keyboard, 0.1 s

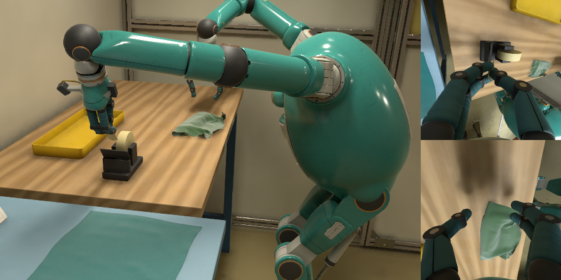R -6 428 1589, 0 100 -1, 98 0 -18, 67, tips 0 -43 145, 12 42 146, -12 42 146. L -226 346 972, 6 88 46, 11 -47 88, 0, tips 0 4 146, 12 -4 148, -12 -2 147. Base. Camera 1364, 1 36 93, 100 -3 0

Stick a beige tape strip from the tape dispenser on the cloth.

L> d2 r10 w5 k1 q1 thumb 0 1 0 index 0 -1 0
